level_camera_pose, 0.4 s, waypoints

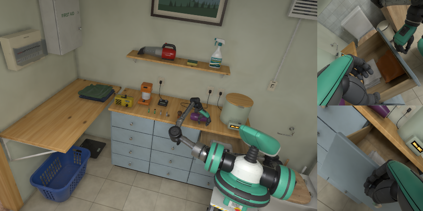R 593 1213 1243, 2 99 15, 11 -16 98, 0, tips 15 43 124, 21 53 126, 4 50 125, -13 51 121, -28 53 110. L 471 1002 1411, 0 100 1, -98 0 18, 43, tips 15 -18 124, 21 -76 125, 4 -76 125, -12 -77 122, -28 -79 109. Base. Camera 2011, 5 52 85, 99 -10 0
R648803561502599515511484598000t500500500i500500500m500500500r500500500l500500500 L618750603500600501402500518043t500500500i500500500m500500500r500500500l500500500 B500500500

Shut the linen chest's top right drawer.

R651804571504596527513472595000t500502499i500497499m500501500l500501500 L618750603500600501402500518044i500501500l500501500
